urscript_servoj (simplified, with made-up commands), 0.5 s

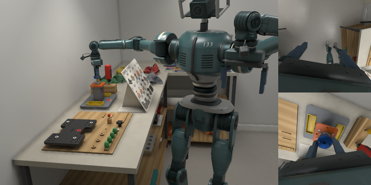R joints 95 123 -92 72 87 -90 -17, 74 -746 197, 0 0 -100, -56 -83 0, 47. L joints 130 51 -115 86 -66 99 -149, 476 325 392, 0 0 -100, 0 -100 0, 110. Torso joints 491. Base. Camera 1353 554 673, -76 -56 -32, -58 81 -4
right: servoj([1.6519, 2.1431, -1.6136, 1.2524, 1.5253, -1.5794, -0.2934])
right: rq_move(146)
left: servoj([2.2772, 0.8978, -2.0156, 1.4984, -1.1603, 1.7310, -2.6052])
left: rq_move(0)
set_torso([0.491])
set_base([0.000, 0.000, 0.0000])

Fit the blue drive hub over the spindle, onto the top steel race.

right: servoj([1.6835, 2.1419, -1.7163, 1.2425, 1.5338, -1.5018, -0.2973])
right: rq_move(186)
set_base([0.000, 0.000, 0.0002])
